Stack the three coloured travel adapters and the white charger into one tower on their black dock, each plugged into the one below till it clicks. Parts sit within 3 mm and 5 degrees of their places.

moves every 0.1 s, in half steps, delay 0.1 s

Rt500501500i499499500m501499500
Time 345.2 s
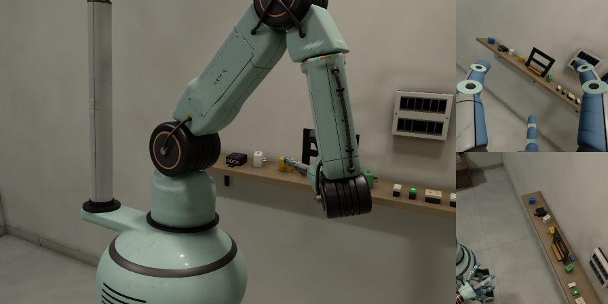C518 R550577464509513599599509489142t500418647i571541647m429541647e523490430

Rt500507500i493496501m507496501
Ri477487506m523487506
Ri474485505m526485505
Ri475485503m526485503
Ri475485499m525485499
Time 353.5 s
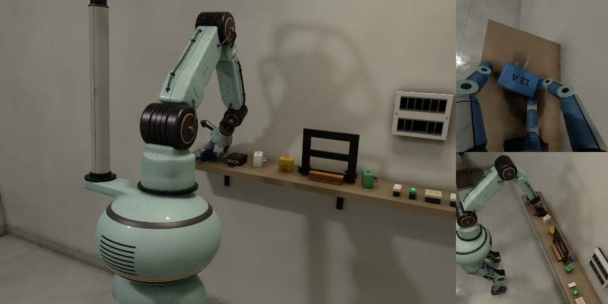C518 R480626642462576552576493565055t500422647i512507647m488507647e487503570

hold
Rt500517502
Rt500518502
Rt500517501
Rt500514499
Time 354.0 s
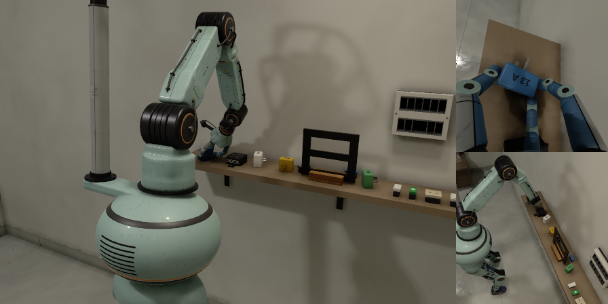C518 R480626642462576552576493565043t500439649i512507647m488507647e487503570

Rt500513498
Rt500515497i499499499m500499499
Rt500517496i499496498m500496498
Rt500520496i499493497m500492497
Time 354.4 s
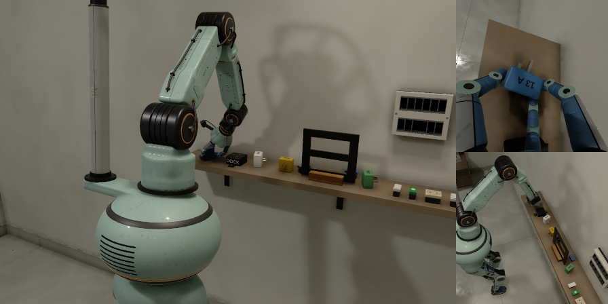C518 R480626642462576552576493565041t500447647i512511647m488511647e487503570

Rt500523495i499488496m501488496
Rt500525496i499484496m502484496
Rt500527496i498483496m503482495
hold
R500498500
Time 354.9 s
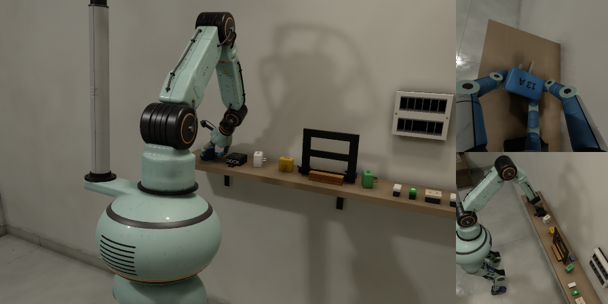C518 R480626642462576552576493565040t500448646i512510647m488510647e487503570

R501492498
R501484498499500502500
R501474496494496500500
R501466490490490499500
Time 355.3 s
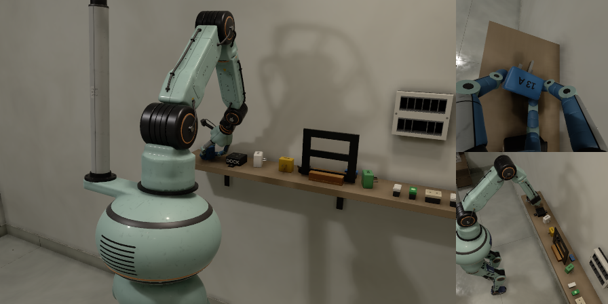C518 R480624642462577552576494565040t500448646i511510647m488510647e487500568

R503464481482484500500
R506466471470480498500
R511472462457476489500
R518474455447472478500
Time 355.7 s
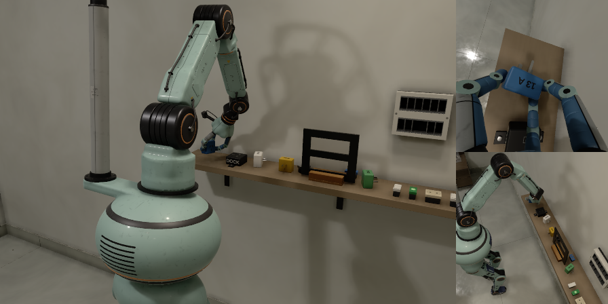C518 R481617637458585533567505574040t500448646i511510647m488510647e485496565

R528476453442474463500
R534478458442478450500
R539478467446480437500
R542482478455480430500
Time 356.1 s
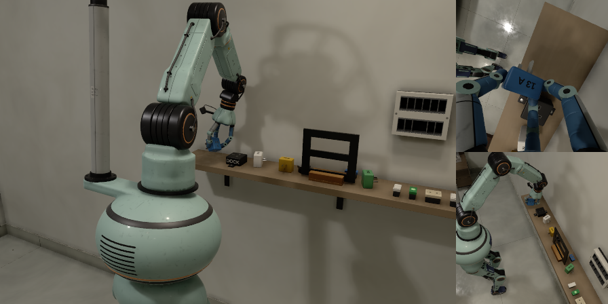C518 R487612627479597493557518580040t500448646i511510647m488510647e480496567

R546488495465482425500
R549494508472482423500
R545504518479482429500
R543514524487482436500
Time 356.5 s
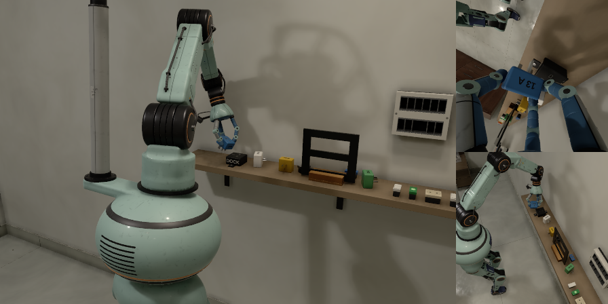C518 R500609625539586467553508584040t500448646i511510647m488510647e468504578

R533516523493484449500
R521516518496488465500
R512512510497492479500
R506508505499496489500
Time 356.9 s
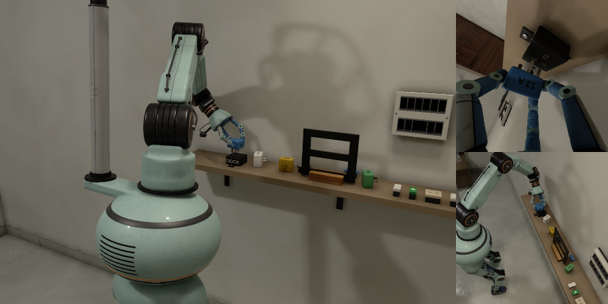C518 R508611630568567469545496589040t500448646i512510647m488510647e464512584

R502502501500498494500
hold
hold
hold
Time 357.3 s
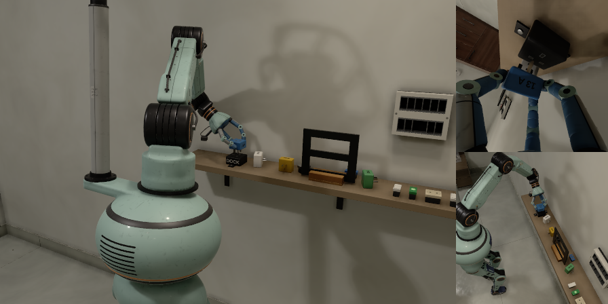C518 R508612630571564470543494590040t500448646i512510647m488510647e464513585

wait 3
R499504507502496501500
R495506515502492501500
R494506513503494500500
R495504512503496500500
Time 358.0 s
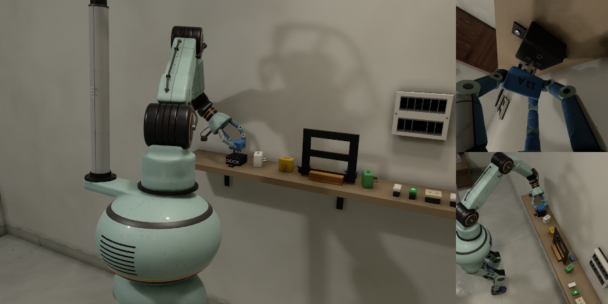C518 R508613632571565473540494591040t500448646i512510647m488510647e463513585

R499506507502496501500
R500506503
R501506498
R500508500
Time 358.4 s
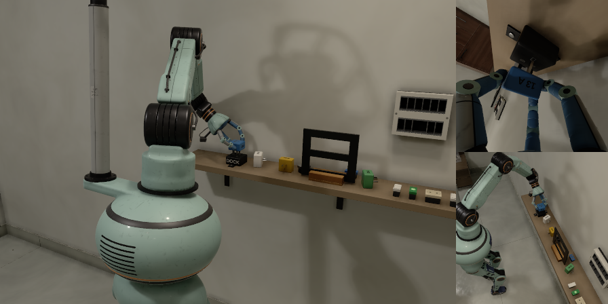C518 R507614633572565475539493592040t500448646i512510647m488510647e463514585

R500508500
R500508500
R500506500
R500506500
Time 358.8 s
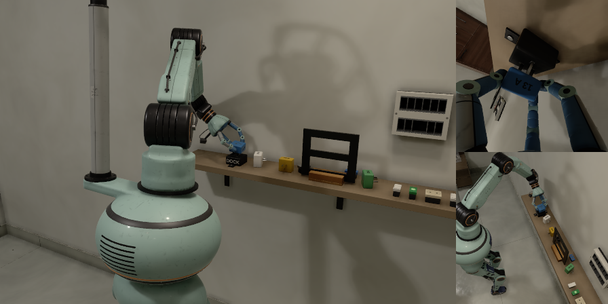C518 R507616633572565475539493592040t500448646i512510647m488510647e463515586

R500506500
hold
hold
hold
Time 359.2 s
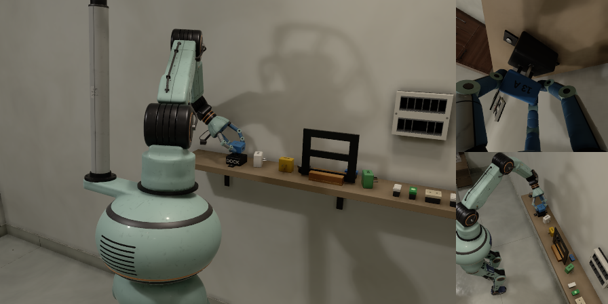C518 R507617633572565475539493592040t500448646i512510647m488510647e463515586

R500502500496504499500
R500502503493508496500
R500502503491508495500
R499502502491508498500t500499501i500506502m505493498
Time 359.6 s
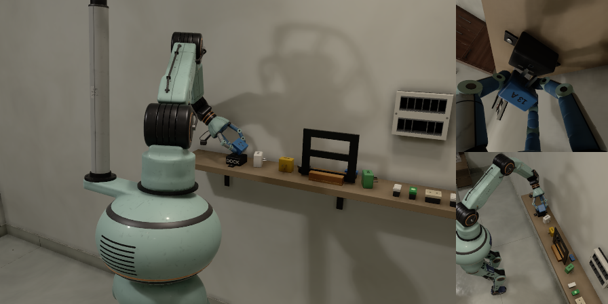C518 R507617633572563470542495591037t500454646i511498644m483513649e463518588

R500502500491508498500t500495501i502516504m509490496
R502502501491508498500t500493501i503517504
R500504500i503511502
R500506500t500504499i501499500m504493497
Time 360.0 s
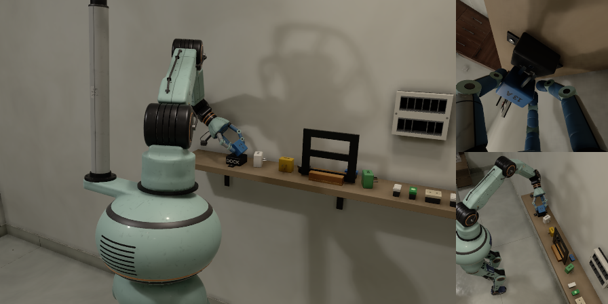C518 R507617633571560462547501588043t500445647i512513648m489509647e463524591

R500506500t500511498i500494499m504493497
R500506500
R500506500t500508500i499496499
Rt500511501m505491497
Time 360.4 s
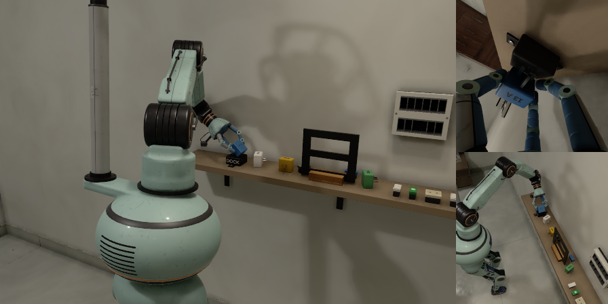C518 R507618633571560462547501588039t500447646i512508647m489510647e463524591

Rt500515501m506491496
Rt500519500
R499502502501500498500t500521498
Rt500521496m506489495
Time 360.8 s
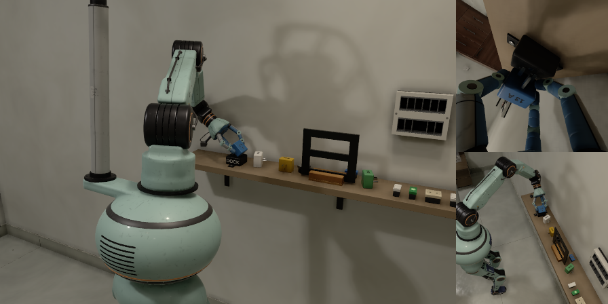C518 R507618633571559462547501588037t500451648i512507647m490513647e463525591

hold
R502498501
R499490502503500503500
R487476500506500508500
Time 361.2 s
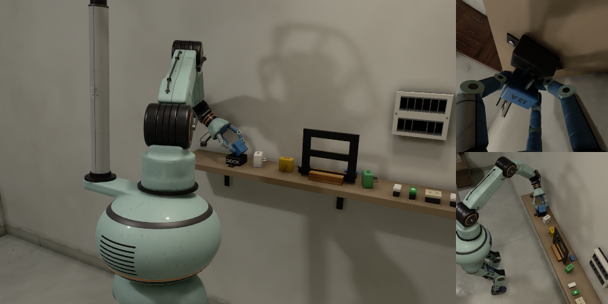C518 R507617633570560462547501588037t500454647i513507647m490516648e463524591

R473468501511502518500
R451470502519504533500
R434480506526504543500
R422496514529506552500
